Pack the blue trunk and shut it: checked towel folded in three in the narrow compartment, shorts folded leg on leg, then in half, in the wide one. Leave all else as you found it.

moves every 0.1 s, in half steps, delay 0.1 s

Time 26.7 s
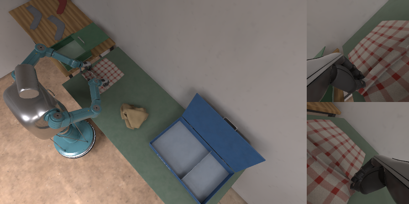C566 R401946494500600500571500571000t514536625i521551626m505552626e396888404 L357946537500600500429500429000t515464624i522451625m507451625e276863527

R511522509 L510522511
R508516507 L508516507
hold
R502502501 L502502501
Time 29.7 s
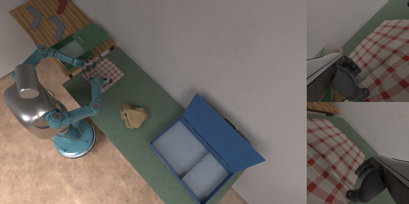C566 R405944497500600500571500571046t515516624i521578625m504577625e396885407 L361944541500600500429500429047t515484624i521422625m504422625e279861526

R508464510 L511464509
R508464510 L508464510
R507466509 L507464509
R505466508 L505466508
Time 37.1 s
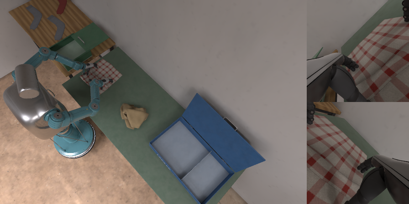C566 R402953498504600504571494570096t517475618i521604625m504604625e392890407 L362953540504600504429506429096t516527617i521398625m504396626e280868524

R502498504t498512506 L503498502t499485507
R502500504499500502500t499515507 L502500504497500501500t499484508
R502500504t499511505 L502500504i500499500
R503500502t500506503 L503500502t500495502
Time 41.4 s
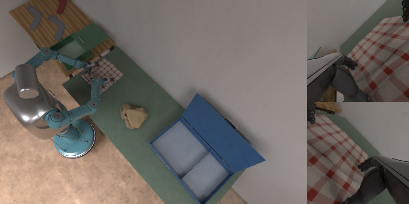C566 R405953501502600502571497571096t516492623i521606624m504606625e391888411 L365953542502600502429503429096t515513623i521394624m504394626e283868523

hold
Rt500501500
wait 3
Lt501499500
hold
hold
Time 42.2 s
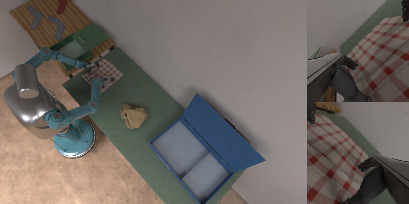C566 R405953501502600502571497571096t516492623i521606624m504606625e391888411 L365953542502600502429503429096t515513623i521394624m504394626e283868523

hold
Lt500498501
hold
Lt500497501
hold
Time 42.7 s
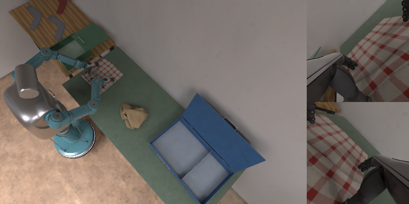C566 R405953501502600502571497571096t516491623i521606624m504606625e391888411 L365953542502600502429503429096t515513623i521394624m504394626e283868523

hold
Lt501497500
hold
Lt501497501
Lt500497501
Lt500496501
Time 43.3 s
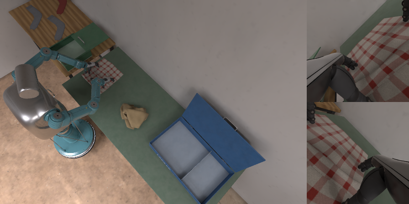C566 R405953501502600502571497571096t516491623i521606624m504606625e391888411 L365953542502600502429503429096t516511623i521394624m504394626e283868523

R502500501t499511503i500493501m500497500 Lt500488503i500503501m500503500
R502498501t499515502i500487501m500491500 L502498501t500485502i500509502m500508500
R500496500t499517501i500485501m500488500 L502496501t500484501i500514501m500511500e503492502
R500494500t500511500i500488500m500488500 L499494502t500489500i500513500m500511500
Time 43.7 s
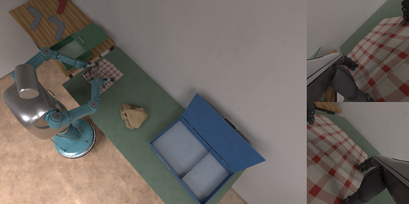C566 R405953501502600502571497571077t515504625i521593625m504598625e391888411 L365953542502600502429503429081t516499625i521403626m504401626e284867523

R500492500t500508500i500488500m500488500 L500492500t500491499i500510499m500511499
R498490499t500509500i500488500m500488500 L498490499t499490500i500510500m500512500
R497490498t500509500i500488500m500488500 L497490498t500486500i500513500m500512500
R496494495t500509500i500488500m500488500 L496494495t500487500i500513500m500512500
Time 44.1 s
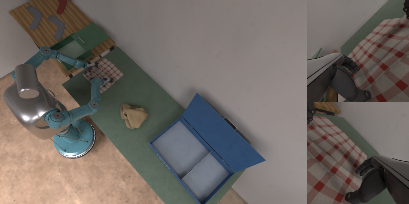C566 R404951500502600502571497571052t515514625i521579625m504584625e392888410 L364951542502600502429503429055t515486625i521417625m504415625e283866524

R494498494t500508500i500488500m500488500 L495498492t500490500i500512500m500512500
R494500494t500509500i500489500m500488500 L493498491t500491500i500512500m500512500
R494500494t500510500i500495500m500488500 L492500493t500492500i500511500m500512500
R492500493t500504500i500496500m500495500 L492500493t500497500i500505500m500505500
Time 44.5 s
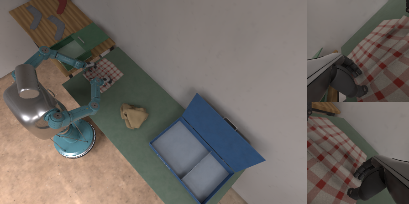C566 R403950499502600502571497571028t515524625i521566625m504569626e393889409 L363950540502600502429503429028t515474625i521432625m504430625e281866525

R492500493t500505500m500495500 L493500491t500497500i500504500m500505500
R494500494t501507498i500494499m500497499 L493500491t500493498i500505499m500502499
R494500494t502517495i499488497m500493498 L492500493t501482495i500512497m500506498
R494500494t500501500i500501500m500499500 L492500493t500497499i500502499m500501499
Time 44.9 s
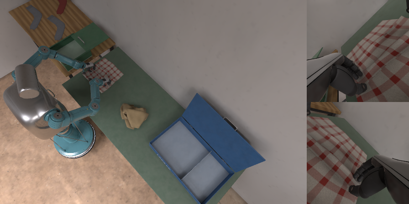C566 R402950498502600502571497571013t516533623i521560625m504563625e393889407 L361950539502600502429503429014t515466623i521439624m504435624e280866525

R494500494i500504501 L493500491t501493498i500504499m500503500
R494500494 L493502491t499509503i500493502m500499502
R494500494 L493502491m500499501
R492500493t500498500 L492500493
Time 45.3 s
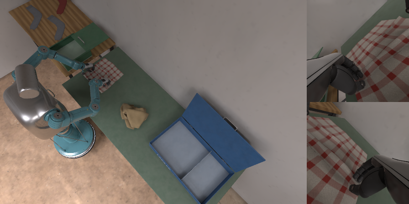C566 R400950497502600502571497571018t515530624i521564625m504564625e393890406 L360951537502600502429503429015t515467624i521438625m504436625e278866525

R492500493e505496496 L492500493
R493500496 L493500491
R493500496 L493500491
R494502494 L492500493
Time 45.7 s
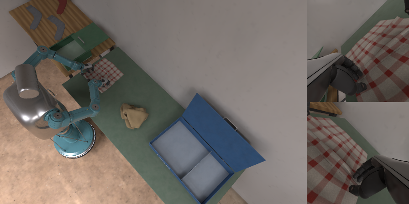C566 R399950495502600502571497571019t515529624i521564626m504564625e394890405 L358950535502600502429503429019t515470625i521436625m504435625e277866525

R496500495 L494500494
R496500495 L496500495
L498500496
hold
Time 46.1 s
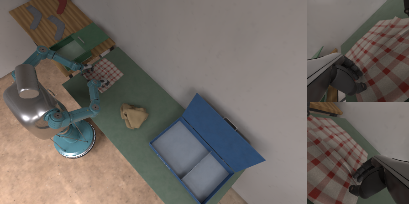C566 R398950494502600502571497571019t515529624i521564626m504564625e394890405 L357950534502600502429503429019t515470625i521436625m504435625e276866526

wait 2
R500502500 L500502500
R500504500 L500506500
R500508500 L500508500
R500510500 L500508500
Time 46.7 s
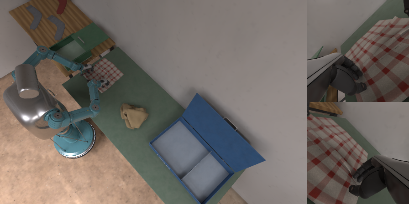C566 R398951494502600502571497571019t515529624i521564626m504564625e394890405 L357951534502600502429503429019t515470625i521436625m504435625e276867525

R498510499 L500508500
R498508499 L500508500
R500506500 L500508500
R500506500
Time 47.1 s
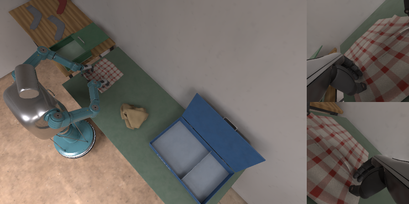C566 R398953494502600502571497571019t515529624i521564626m504564625e393891405 L357953534502600502429503429019t515470625i521436625m504435625e277868525

L498504499t501501500
Rm500501500
hold
L500504500t501502500
Rt500497500i501504500m500504501 Lt501504500i500498500m500498500
R503504499t500492500i501511500m500511501 L502504501t501511499i500491499m500492500
Rt500486500i501519499m501519500 Lt501518499i500484499m500487500
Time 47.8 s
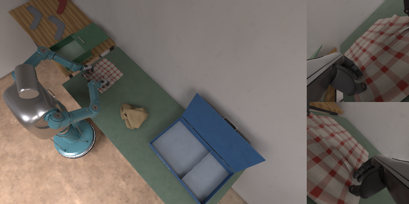C566 R398953494503600503571496571021t515528624i521565625m504565625e393891405 L357953534503600502429503429021t515471624i521435625m504434625e277868525

R504504500t500481500i500525499m501524500 L503504502t501525499i500476499m500484500
R505504503t500482500i500522498m501524499 L503502502t501525499i500478499m500487500
R503504502499500502500t500484499i499510499m500518499 L501502503t501520498i500487499
R502504501t501488499i499501500m500507500 L501502503t500513499i500501501e506494501
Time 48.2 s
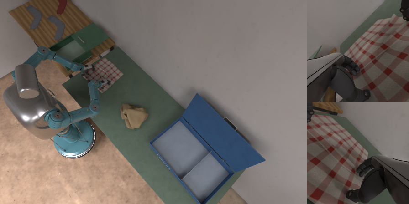C566 R399953495502600502571497571064t515511624i522591624m505590624e393891405 L358953534502600502429503429065t516495623i521411624m504418625e277868525

R502504501t501492499i500494501m499494501 L502502504t500504500m500501500
R502502504t501509500i500491501m499496501 Lt499484502i500511501m500505500
R502502504t501524499i500486501m499493501 L503502502499500502500t500469500i500517499m500509499
R503502502t500505501i500498501 L502502504t501462497i499521498m500510498
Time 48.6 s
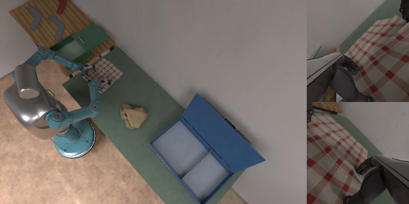C566 R399953495502600502571498571066t515506624i521585625m504590625e393891406 L358953535502600502429503429063t515496624i521417625m504419625e278867525

R503502502m500495500 Lm500510498
R503502502t500504500i500494500m500496500 L502502504t501488497i500510498m500510499
R502504504t500516498i500486498m500495499 L503502502t499500500i500505499m500508500
R503504502500500500500t500515498i500487498 L503502502t499506502i501501501m500506501
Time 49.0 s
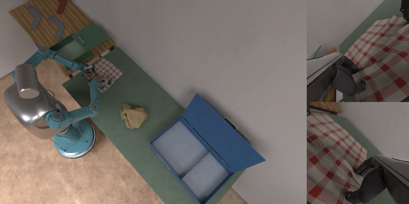C566 R400953496502600502571498571052t515514624i521579626m504585625e393890406 L359953535502600502429502429016t517464621i520435623m504432623e279867525

R503502502t500509499i500494499m500497500 L503500502t499506502
R503502502t500502500i500498500m500497500 L503500502t499506502i500498502m500502501
R501502503500500500500t500499501i500500501 Lm500502501
Rt500498501
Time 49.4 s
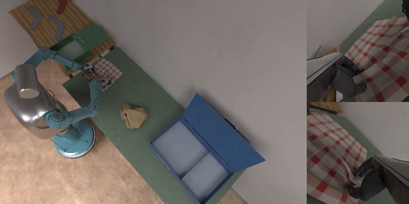C566 R400953496501600502571498571034t516525623i521570624m504581625e393890407 L360953536502600502429502429020t515471623i521436624m504436624e279867525

R502502501
Rm500499500 Lm500501500
Rt500498500 Lt500502501
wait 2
R498492499499500502500t500498501m500500501 L500492500499500502500
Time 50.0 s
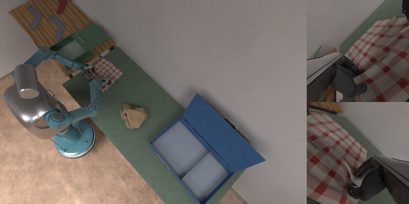C566 R400953496501600502571498571035t515524623i521570625m504579625e393890407 L360953536502600502429502429020t515472624i521436625m504438625e279867525

R498480499 L498482499
R502466501497500501500 L500468500497500501500m500501500
R502458501497500501500 L501458503496500502500t500501500i500497500m500494500
R507458509499500502500t500496500i500505500m500497500 L505456508t500507500i500491500m500488500
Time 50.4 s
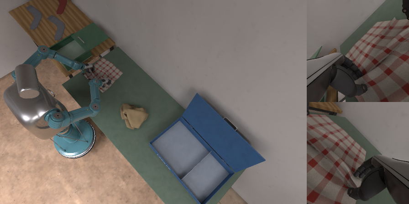C566 R400948496500600500571500571037t515522624i521570625m504579625e395888407 L359948536501600500429501429022t515474624i521435625m504438625e278863526

R512462514t500490500i500511500m500502500e510476511 L508462514t500512500i500486500m500485500
R521468519t500487500i500513500m500506500e506474517 L511470521t500516500i500484500m500484500
R525474524t500490500 L515474525m500488500
R526480527 L517480526
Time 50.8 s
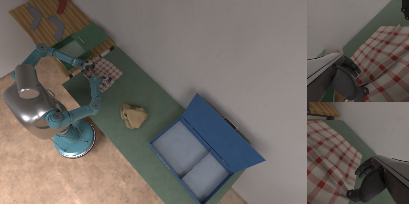C566 R404941499500600500571500571054t515513625i521581625m504582625e396883410 L361941539500600500429500429051t515486624i521420625m504421625e279859527

R524486526 L518486525
R520492521 L514492520
R515494514 L508494514e510492499
R508496507 L502496508
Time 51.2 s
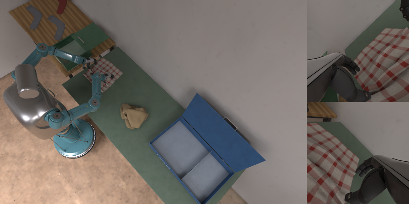C566 R408938504499600500571501571059t515509624i521584625m504584625e394881414 L365938544500600500429500429060t515491624i521416625m504416625e281858526

hold
L500500500
hold
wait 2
Re495506501
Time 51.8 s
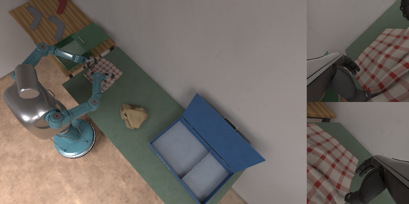C566 R409938505500600500571500571059t515509624i521584625m504584625e394881414 L365937544500600500429500429060t515491624i521416625m504416625e281857526

R499500502e484524500
Re473536498
Re468540499
Re465536500
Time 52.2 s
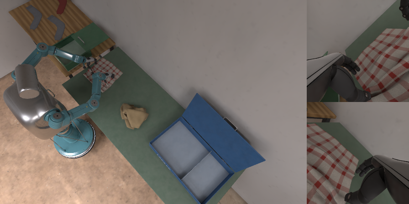C566 R409937505499600500571500571059t515509624i521584625m504584625e389887414 L365938544500600500429500429060t515491624i521416625m504416625e281857526

Re464534502
Re462532505
Re458530508
R500500500e455524508
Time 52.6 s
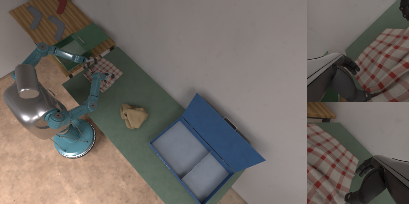C566 R409938505499600500571500571059t515509624i521584625m504584625e381894415 L365938544500600500429500429060t515491624i521416625m504416625e281857526

Re453520512
Re452516514
Re451514515
R502500501t500506500i500495500m500495500e461508514 L501502503t500494500i500505500m500504500
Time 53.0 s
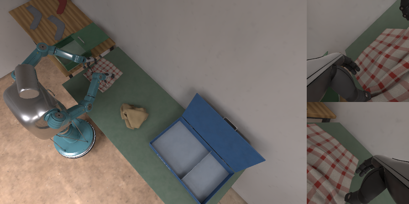C566 R409938505499600500571501571059t515509624i521584625m504584625e371897418 L365938544500600500429500429060t515491624i521416625m504416625e281857526

R502502504501498498500t500511500i500489500m500490500e486500508 L503502507500498500500t500489500i500511500m500510500
R505504508500496500500t500513500i500487500m500488500e507492504 L506504510500494500500t500487500i500512500m500512500
R508508510500492500500t500511500i500488500m500488500e517488503 L508506514500492500500t500489500i500512500m500512500
R509510512500492500500t500503500i500499500m500499500e519486504 L507508516500492500500t500490500i500504500m500510500
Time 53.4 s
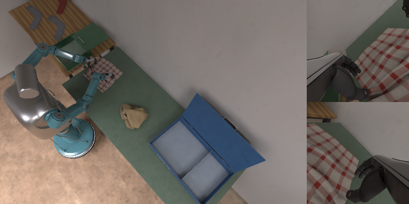C566 R410938506499600500569500572038t515520625i521573625m504574626e371896419 L366938546500600500431500428039t515480624i521427625m504426625e283858526

R509510512500492500500t501509498i500495499m500496499e518484506 L508508518500492500500t500498500i500504500m500505500
R509510512500492500500t500501500i500497500m500496500e515484506 L506510517500492500500t500497500i500503500m500503500
R509510512500492500500t500503500e515484506 L507512516500492500500i500502500
R507510511501494498500i500500501m500499500e514482508 L508514514500494500500t501490498i500506499m500503499
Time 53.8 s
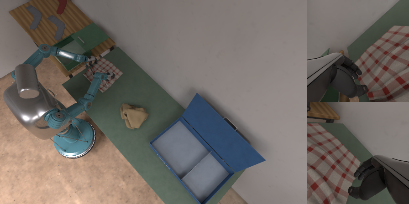C566 R412941508499600500565501576027t515526624i521567625m504569625e374893421 L367940550500600499436500424027t515475624i521432625m504433625e286860524

R507514511500494500500t501515496i500492498m500496498e511480509 L508514514500496500500t500498500i500501500m500501500
R507514511t500501500i500499500m500499500e509480512 L506516513503496499500t501493498i500505499m500503499
R506516510t500508498i500494498m500496499e506480513 L506520510t500503501i500498501m500499501
R506514510t499494502i500503501m500501501e505478512 L504520509
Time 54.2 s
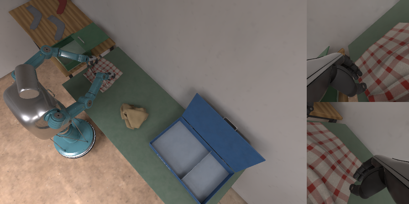C566 R413944511500600500562501579017t516532623i521564624m504566625e376888423 L369944552500600500438500421018t516469623i521436625m504435625e289863523

R507514509e502478513 L503520507
R505514508e497478512 L503520502
R503514507e499478513 L502520504
R502514504e497478512 L501522503500500500500
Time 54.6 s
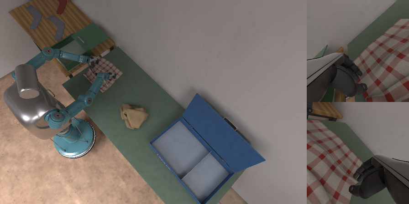C566 R414947512499600500562501579023t515528624i521566625m504566625e376883426 L370948554500600500438500421023t515472624i521433626m504434625e291866521

R503518502e494476515 L500522500
R501518503e490470520 L499518497
R497520501e485462526 L492514493
R500514496e484464523 L488508488
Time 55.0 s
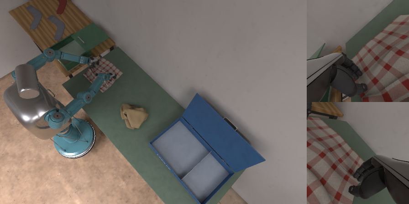C566 R415950513500600500562501579023t515528624i521566625m504566625e374877431 L369952553500600500438500421023t515472624i521433626m504434625e292868520

R499510495e494490506 L487504487
R499506497e502512492 L489500487
Re503514490 L493500489
R500500500 L495500492
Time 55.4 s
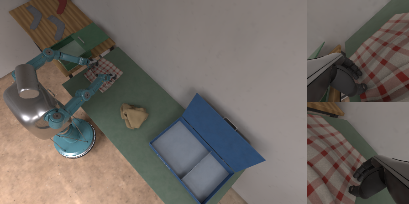C566 R414952512500600500562501578023t515528624i521566625m504566625e374877431 L367953551500600500438500421023t515472624i521433626m504434625e289867521

hold
hold
hold
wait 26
R500502500501500498500
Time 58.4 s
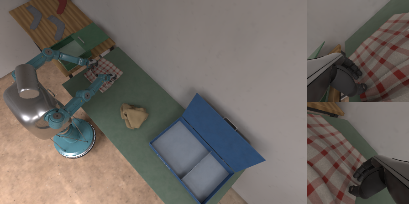C566 R414952512500600500562501578023t515528624i521566625m504566625e374877431 L366953550500600500438500421023t515472624i521433626m504434625e289867521

R500504500e497500501 L502502501499500502500
R498506499e497498501 L502504501
R498504499 L502504501497500501500
R498504499500498500500
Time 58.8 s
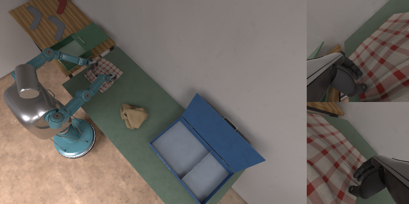C566 R414953512500600500562500578023t515528624i521566625m504566625e374877431 L367953550499600499438499421023t515472624i521434626m504434625e289868521

R500502500 Li501500500
hold
hold
Rt500506500i500496500m500495500e504512493 Lt500495500i500505500m500505500
hold
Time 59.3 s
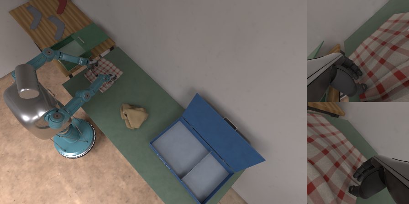C566 R414953512500600500561500579023t515528624i521566625m504566625e374878430 L367953550500600499438499421023t515472624i521434625m504434625e289868521

Ri500496500m500495500 Lt500495500i500506500m500505500
Rt500505500i500495500m500495500 Lt500495500i500506500m500505500
Rt500505500m500495500 Lt500496500i500506500m500505500
Rt500505500i500495500m500495500 Lt500495500i500506500m500505500
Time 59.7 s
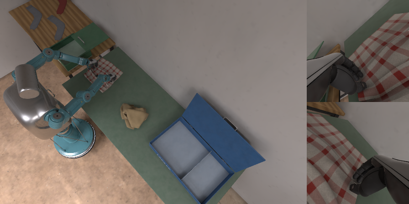C566 R414953512500600500561500579011t515534625i521560625m504560625e374879430 L367953550500600499438499421010t516466625i521441626m504441625e289868521

Rt500506500i500495500m500495500 Lt499495500i500506500m500505500
Rt500506500i500495500m500495500 Lt499495500i500507500m500505500
Rt500506500i500495500m500494500 Lt500495500i500507499m500505500
Rt500507500i500494500m500494500 Lt500494500i500507498m500505500
